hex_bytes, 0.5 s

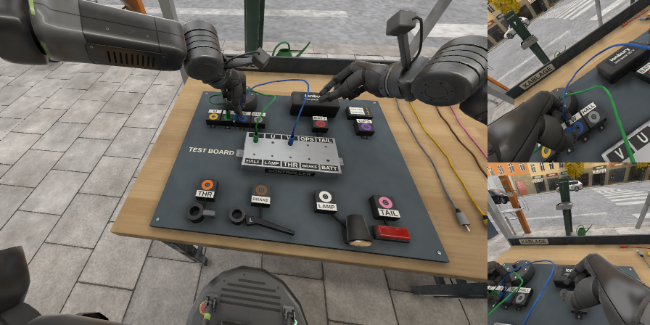R 193 290 403, -64 74 20, 29 0 96, 2, tips 15 34 125, 16 59 126, 6 44 74, -10 40 66, -21 39 59. L -14 354 434, 14 99 -7, -21 -4 -98, 12, tips 15 -28 124, 15 -66 126, 6 -43 74, -10 -40 66, -21 -39 60. Base. Camera 420, -2 82 57, 100 2 0

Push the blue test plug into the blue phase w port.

7F48027F7800800800FA48008008008008008008008008008008008008008008007FA7C47EB6E7577140DF6800800800800800800800800800800800800800800800800800800
